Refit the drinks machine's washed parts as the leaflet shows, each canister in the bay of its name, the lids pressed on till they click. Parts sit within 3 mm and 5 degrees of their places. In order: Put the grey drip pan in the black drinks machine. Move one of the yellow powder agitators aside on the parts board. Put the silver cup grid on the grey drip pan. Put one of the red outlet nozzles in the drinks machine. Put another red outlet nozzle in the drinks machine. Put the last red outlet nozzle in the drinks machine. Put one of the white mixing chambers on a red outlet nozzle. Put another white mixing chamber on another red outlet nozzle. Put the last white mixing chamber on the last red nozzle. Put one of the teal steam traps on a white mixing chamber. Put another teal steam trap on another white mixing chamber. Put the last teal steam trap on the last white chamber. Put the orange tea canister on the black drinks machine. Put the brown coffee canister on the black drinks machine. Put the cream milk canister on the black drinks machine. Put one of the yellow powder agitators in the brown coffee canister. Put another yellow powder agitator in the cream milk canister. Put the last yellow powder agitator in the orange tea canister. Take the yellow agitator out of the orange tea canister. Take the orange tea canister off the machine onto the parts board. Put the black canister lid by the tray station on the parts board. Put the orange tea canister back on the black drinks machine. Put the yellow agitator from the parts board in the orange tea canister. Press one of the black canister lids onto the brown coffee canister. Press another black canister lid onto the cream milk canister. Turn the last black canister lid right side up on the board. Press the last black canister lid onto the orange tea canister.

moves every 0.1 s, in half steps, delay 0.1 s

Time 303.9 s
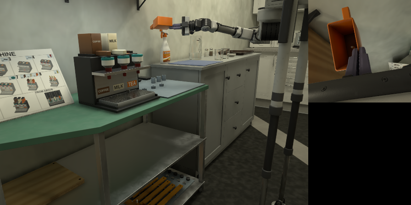C516 R523484649402502521497597477002e669506644

R518520499484508488500e508506498
R526526501480510484500e515480498
R531532501476512481500e520476498
R531536503475514480500e520472498
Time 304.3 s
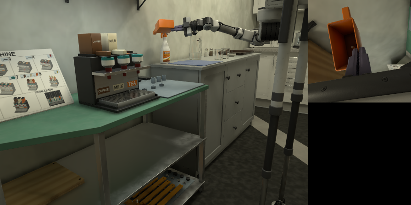C516 R528490649405516526506593463002e671505644

R532536500475514480500e520470498
R532536500475512480500e517472497
R534534499475512480500e514470497
R534534495474512478500e515472498
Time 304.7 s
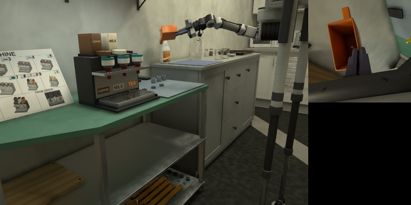C516 R535497649412536530515583446002e675498643

R533534486472510479500
R535530469472502479500
R537526452473496481500
R537524440471492482500
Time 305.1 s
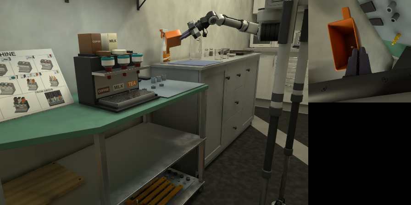C516 R541503645419553525523569431002e676494643

R536522437471492482500e513486495
R536522437470492480500e511486496
R538522433470490480500e507492496
R538522433471490482500e507498496
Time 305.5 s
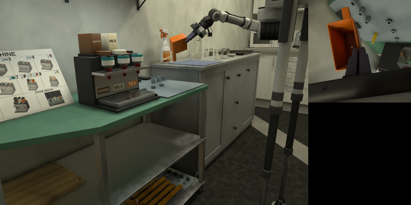C516 R550509630428569506537545419002e680491642

R538520437473492481500e503502498
R546522447476494477500e505500497
R553526459480496472500e507492496
R560526476487500468500e508476493
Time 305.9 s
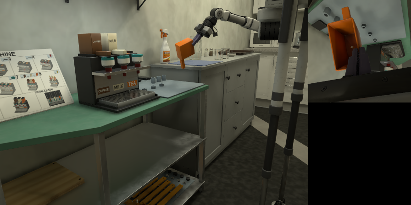C516 R560514618441580489547523415002e681490641

R564526487492502465500e509466492
R565526493496502463500
R566526495496502463500
R566526495497502465500
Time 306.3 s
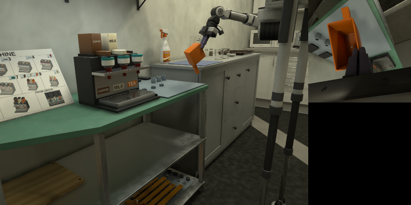C516 R573519616463592486549506413002e683484639

R568528499497504465500
R575536506495510466500e522476486
R581544514492516470500e538488479
R584552524494522476500e551502472
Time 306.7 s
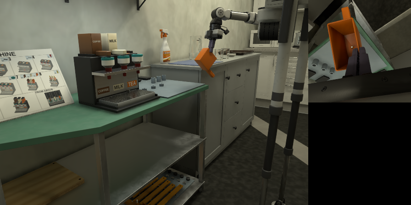C516 R589527617485597483543491410002e688480637

R585556528494526481500e561512466
R584556531494528481500e558514465
R584556531494528481500e553510464
R583556529494526481500e548506464
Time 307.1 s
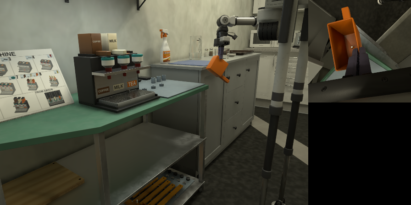C516 R605537622494598481525483405002e698482631

R581556530495526482500
R577560530496526484500
R571568529497524490500
R555578524503518501500e544534459
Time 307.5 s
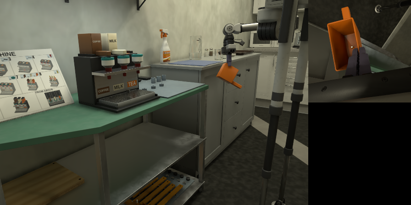C516 R623552629502597477502477403002e710487621

R537588521508514509500e545542457
R526594518512510516500
R521596518512508518500
R519594517515508519500
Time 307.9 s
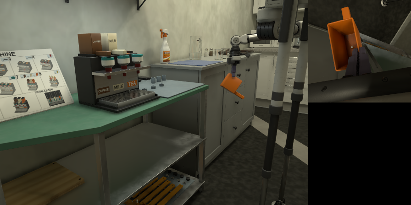C516 R630572633490598484496483401002e720498611

R512592516517506522500
R495578512517500527500e526558444
R480562505518494529500e517552452
R470550500520490528500e511554455
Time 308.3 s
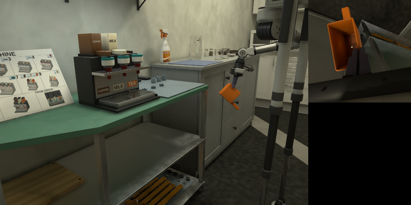C516 R630590636473596496498495400002e725511599

R467542498520488528500e507554455
R469534499518490524500e504548459
R477526499515492519500
R486514499509496511500
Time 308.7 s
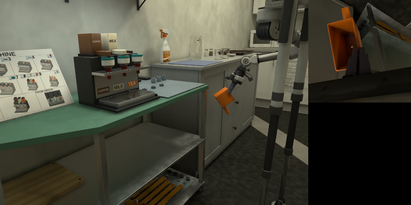C516 R625597635458591504505507400002e727519592

hold
hold
hold
R500502500
R500512500e499512503
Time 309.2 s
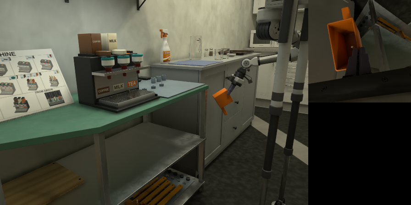C516 R624598635455589506506509401002e727522590

R500528500e499528503
R500542500e500542500
R500550500500500500500e497548499
R502554499e497550499
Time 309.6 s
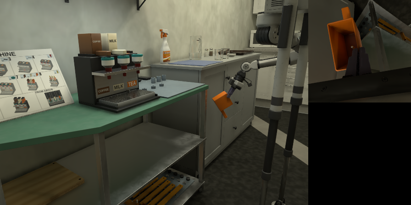C516 R624605635455589506506509401002e727527590

R502550499e499548498
R500544500e500546500
R500542500e500546500
R500546500e500548500
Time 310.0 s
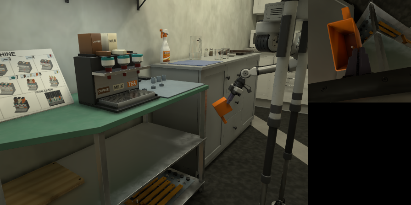C516 R624616635456589506506509401002e726537590

R500546500e500546500
R500544500e500546500
R500542500e500544500
R500534500e502540499
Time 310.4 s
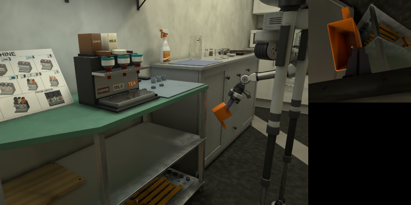C516 R624625635456589506506509401002e726547590

R500520500e502528499
hold
hold
hold
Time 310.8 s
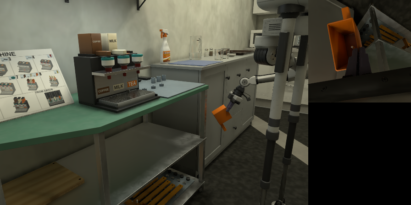C516 R624629635456589506506509401002e727553590

R500502500
hold
hold
B500501499
R497500499500498500500 B500502497
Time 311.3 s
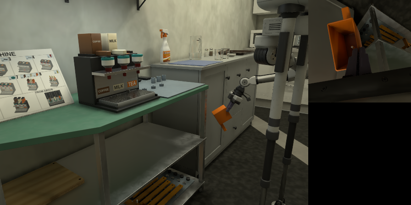C516 R624629635456589506506509401002e727553590

R495500498 B500502496
R495500498500498500500 B501502494
R492500498500496500500 B501503492
R491498496 B500504491
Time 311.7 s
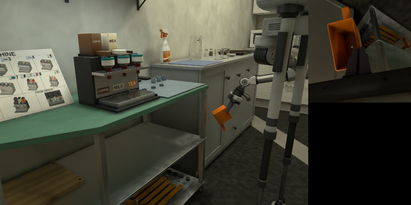C516 R624629635456590505506509401002e726553590

R488498495501496502500 B500505490
R488498495501494502500 B500506488
R488500495500494500500 B501506486
R486500496500494500500 B501506485
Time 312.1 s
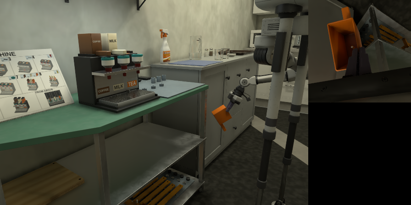C516 R624629635456590505506509401002e726553589

R485500494500494500500 B501507484
R483500494500494500500 B501508483
R482498492502492499500 B501508481
R480498493501492502500 B501509480
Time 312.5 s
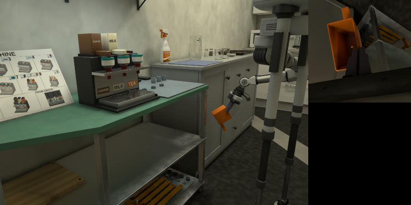C516 R624629635456590505506509401002e726554589

R480500493501492502500 B501509479
R479500491500492500500 B501510479
R479500491500490500500 B501510478
R479498491500490500500 B501510477
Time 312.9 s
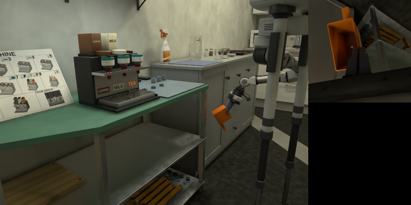C516 R624629635456590505506509401002e726555588

R477498492500490500500 B501510476
R476500490500490500500 B501511476
R476500490501492502500 B501511475
R476500490501490502500 B501511475
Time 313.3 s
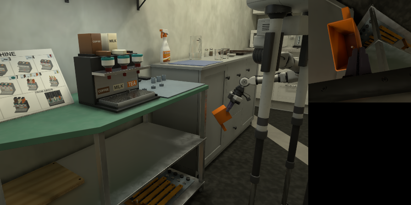C516 R624629635456590505506509401002e726556587

R476498490500490500500 B502511474
R475500491500490500500 B502511474
R475500491500490500500 B501511474
R476500490500490500500 B501511475
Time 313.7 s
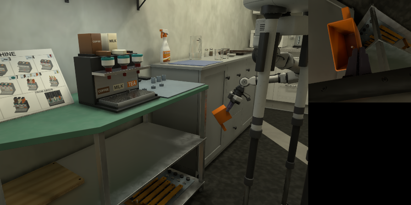C516 R624630635456590505506509401002e725557586

R476498490500490500500 B501511475
R476498490501490502500 B501511475
R476498490501490502500 B501511475
R476498490500490500500 B501511476
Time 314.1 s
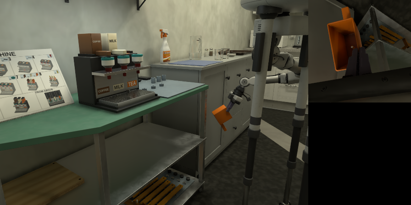C516 R624629635456589505506509401002e725558584

R477500492500490500500 B502511476
R477500492500492500500 B502510477
R479500491501492502500 B501510478
R480498493501492502500 B500509479
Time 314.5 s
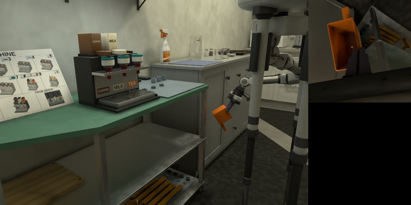C516 R624629635456590505506509401002e725559584

R482498492500492500500 B501509480
R483498494500492500500 B501509481
R483500494500492500500 B501508482
R483500494500494500500 B501507482
